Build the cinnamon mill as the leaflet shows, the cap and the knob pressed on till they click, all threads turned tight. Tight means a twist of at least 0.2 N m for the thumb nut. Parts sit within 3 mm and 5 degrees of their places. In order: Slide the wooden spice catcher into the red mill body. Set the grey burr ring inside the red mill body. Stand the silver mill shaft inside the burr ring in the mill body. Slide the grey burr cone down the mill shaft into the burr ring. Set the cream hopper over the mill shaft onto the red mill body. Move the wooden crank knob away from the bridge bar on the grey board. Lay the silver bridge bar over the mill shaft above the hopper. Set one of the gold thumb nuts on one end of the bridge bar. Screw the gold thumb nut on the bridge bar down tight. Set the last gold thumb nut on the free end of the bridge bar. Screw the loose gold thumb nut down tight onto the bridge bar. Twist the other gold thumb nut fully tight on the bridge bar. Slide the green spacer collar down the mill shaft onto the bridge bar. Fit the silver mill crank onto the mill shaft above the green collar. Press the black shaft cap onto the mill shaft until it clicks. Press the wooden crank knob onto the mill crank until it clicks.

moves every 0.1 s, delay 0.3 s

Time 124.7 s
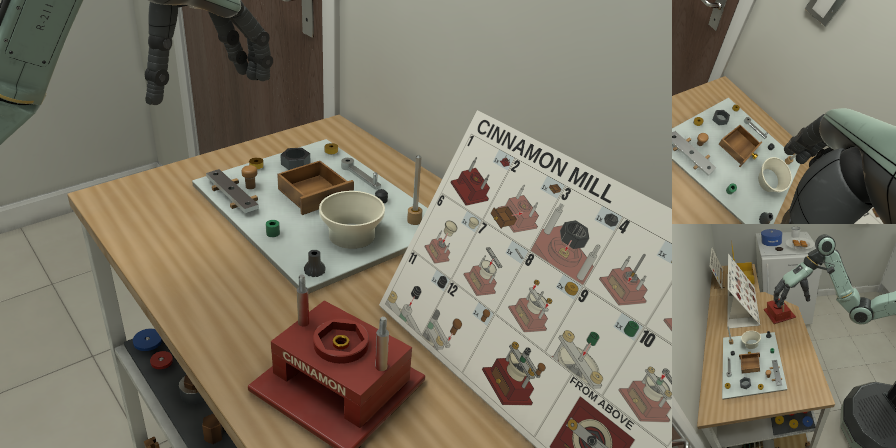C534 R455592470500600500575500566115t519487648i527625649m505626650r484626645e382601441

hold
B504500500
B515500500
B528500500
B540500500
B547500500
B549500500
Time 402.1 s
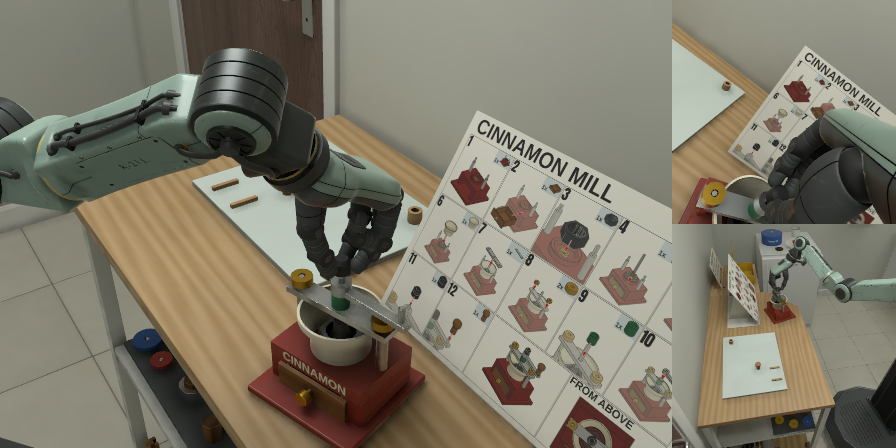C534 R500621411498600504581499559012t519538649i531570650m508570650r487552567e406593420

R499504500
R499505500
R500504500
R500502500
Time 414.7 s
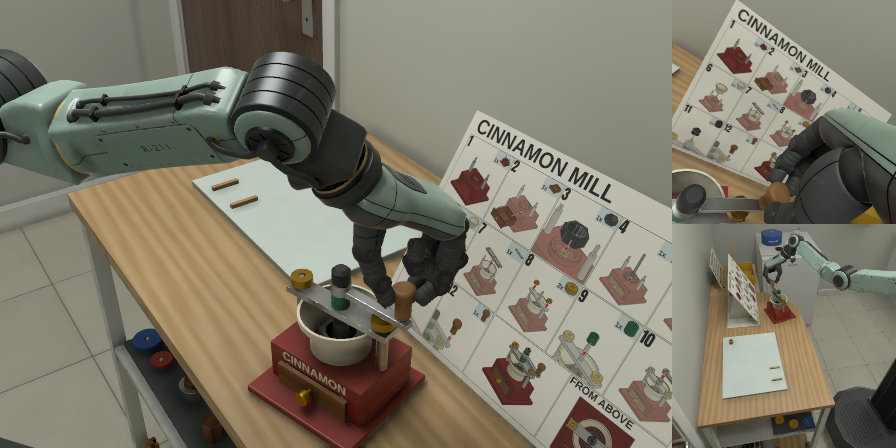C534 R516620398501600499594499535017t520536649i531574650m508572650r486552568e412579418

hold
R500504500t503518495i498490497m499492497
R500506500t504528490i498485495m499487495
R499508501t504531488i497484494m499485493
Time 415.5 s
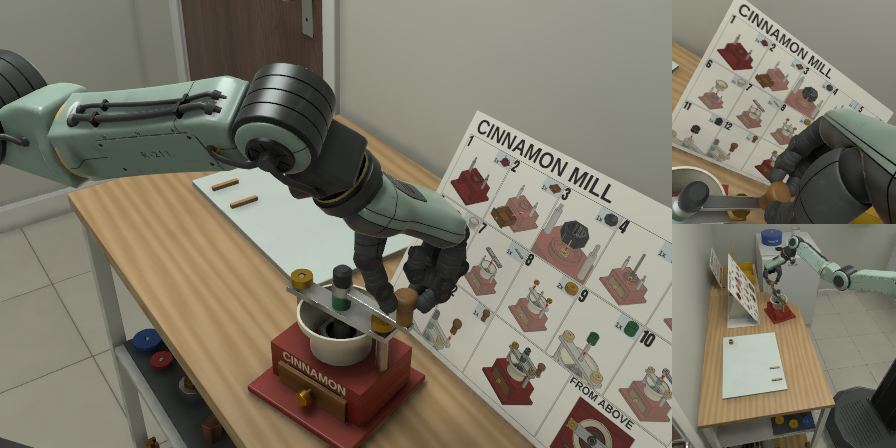C534 R516622398502600499594498535016t520537648i531574650m508572650r486552568e411579418

hold
R499510501
R498507501t505526491i497485495m501487494
R498504501t504522493i498487496m501489495
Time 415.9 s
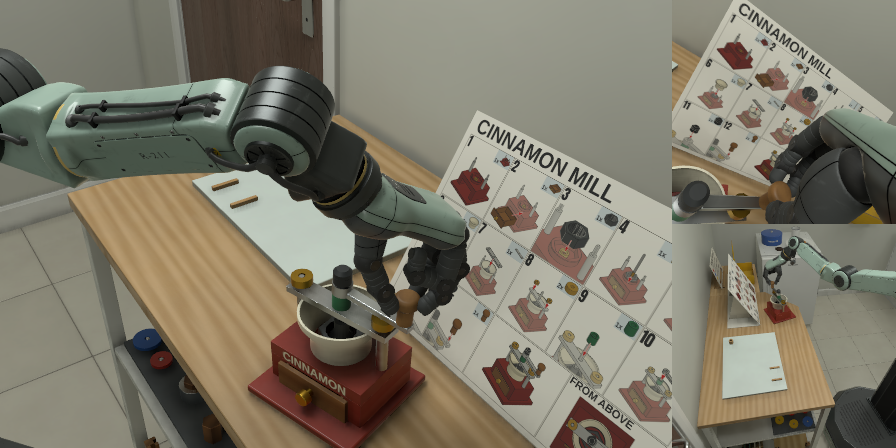C534 R516623398503600499594498535016t519538648i531573650m507572650r486552568e412579418

R499501502t504519494i498489496m500490496
R499499502t503517495m500490496
R499496502t503516496i498490497m500491497
R499497501t503515496
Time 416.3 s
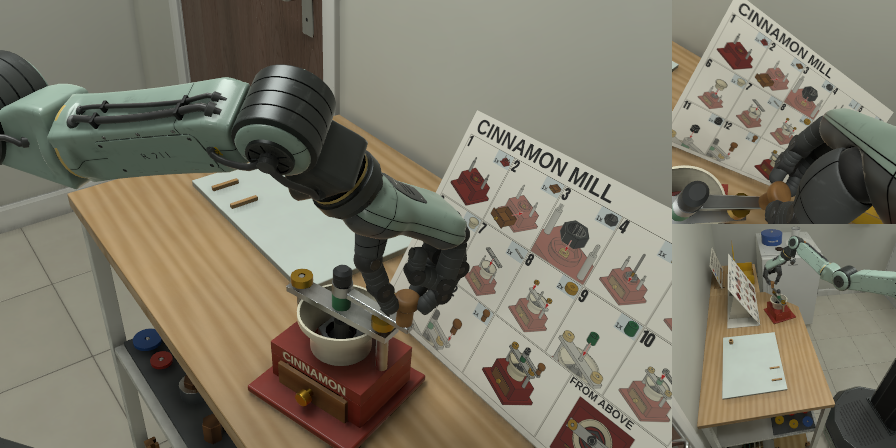C534 R516622397502600499594498535016t519538648i531574650m508573650r486552568e411579418

Rt503515496i498491497m500492497
Rt502515496m500493497
Rt502514496
Rt502511497i499494498m500495498
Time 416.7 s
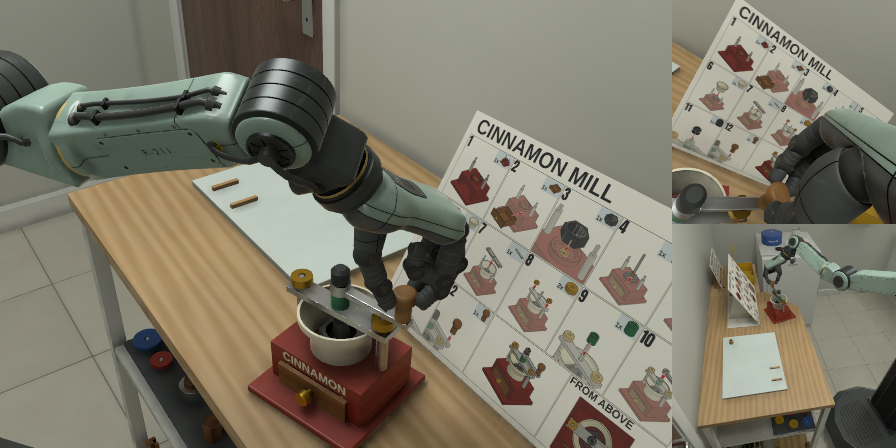C534 R516622398501600499594499535017t520537649i531573650m508572650r486552568e412579418

Rt501504499i500498499m500498499
Rt500499500i500501500m500501500
hold
Ri500501500m500501500
Rt500499500i500501500m500501500
Rt500497500i500503500m500503500
Rt500493500i499507500m500509500r500499503
Rt500492500i499509500m500512499r500499506
Rt500493500i500508500r500499506
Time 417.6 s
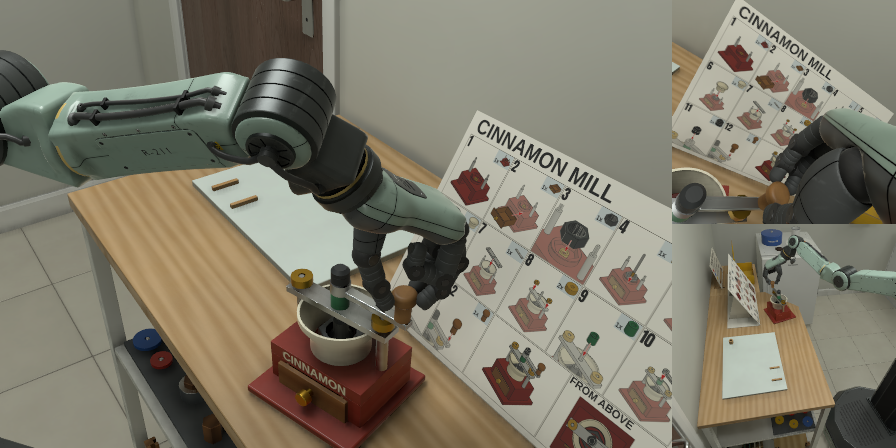C534 R516622398501600499594499535021t520534649i531576650m508574651r486552568e412579418

Rt500497500r500499506
Rr500498505
Rr500498505
R500499500
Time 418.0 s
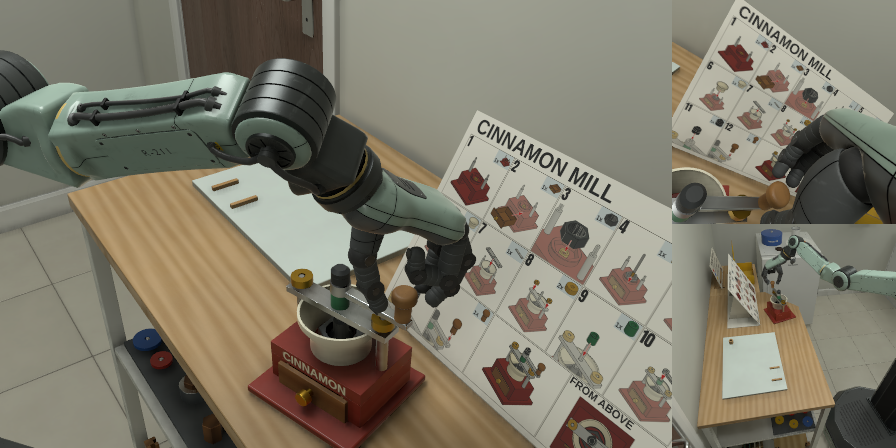C534 R516622398501600499594499535040t520526649i531585650m508586650r486551573e411579418

hold
hold
R499498500
R499491500
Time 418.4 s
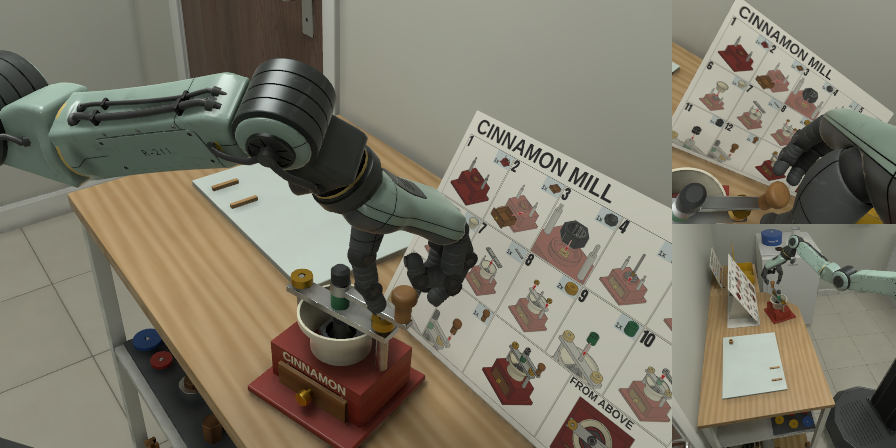C534 R516621398501600499594499535042t520525649i531587650m508587650r487548579e412579418

R500483500
R500470500
R500460501
R500456501
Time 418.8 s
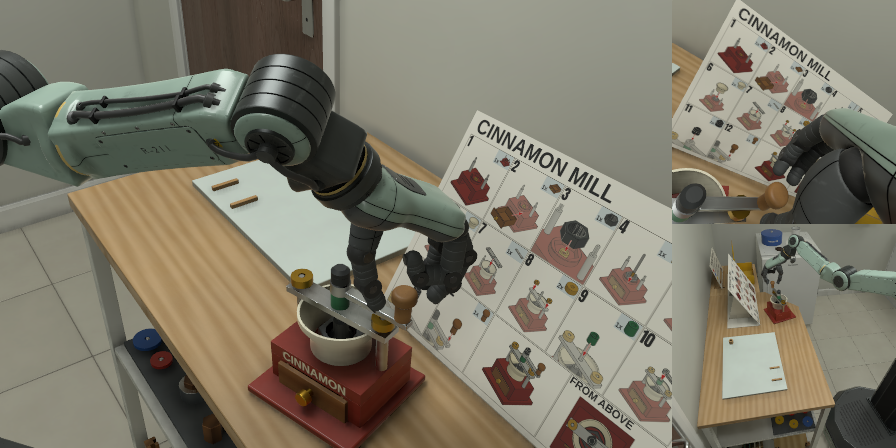C534 R516620398501600499594499535042t520525649i531587650m508587650r487548580e412579418

R500457500
R500467500
R499479500
R499491500
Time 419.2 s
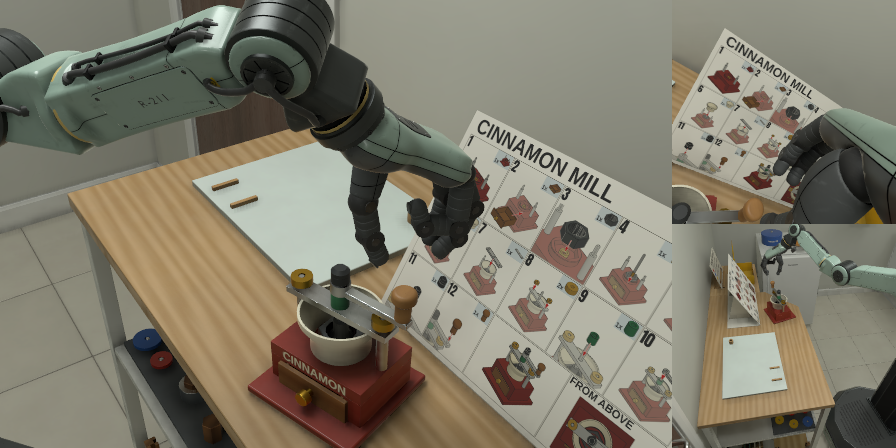C534 R516604398502600499594499535042t520525649i531587650m508587650r487548580e414572417

R500497500
hold
hold
hold
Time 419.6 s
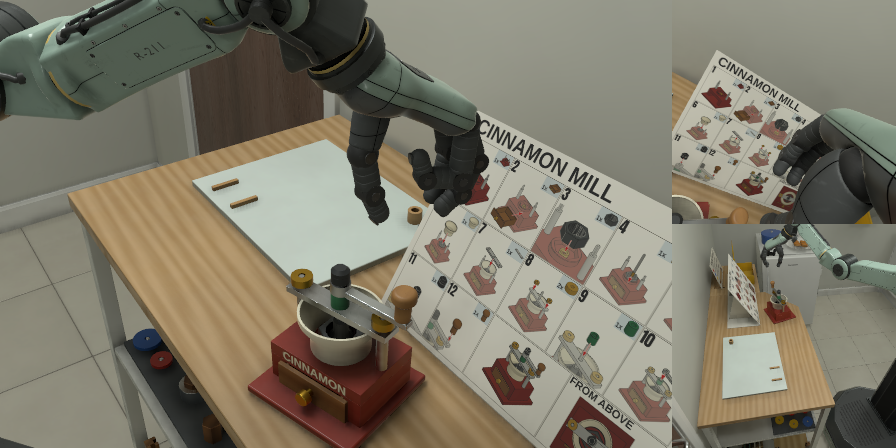C534 R516593398501600499594499535042t520525649i531587650m508587650r487548580e415566416

hold
hold
hold
hold
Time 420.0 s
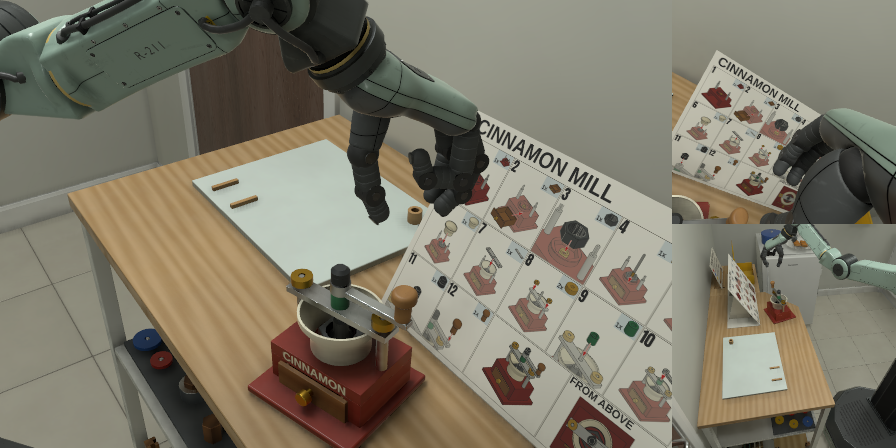C534 R516593398501600499594499535042t520525649i531587650m508587650r487548580e415566416

hold
hold
hold
hold
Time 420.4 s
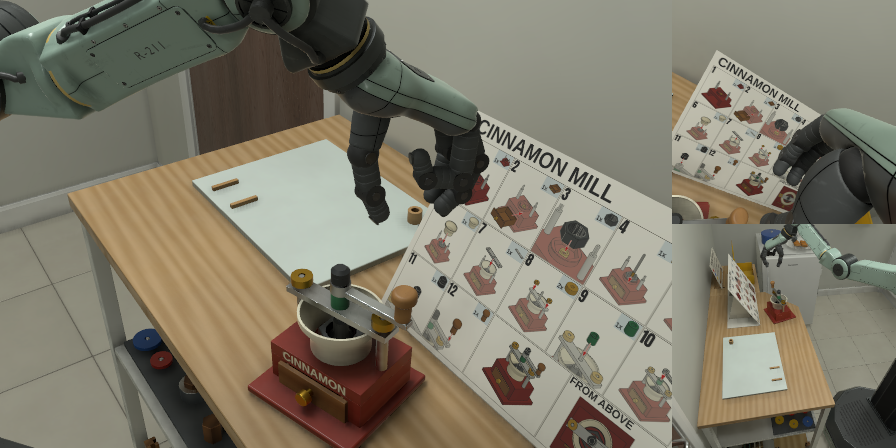C534 R516593398501600499594499535042t520525649i531587650m508587650r487548580e415566416

done
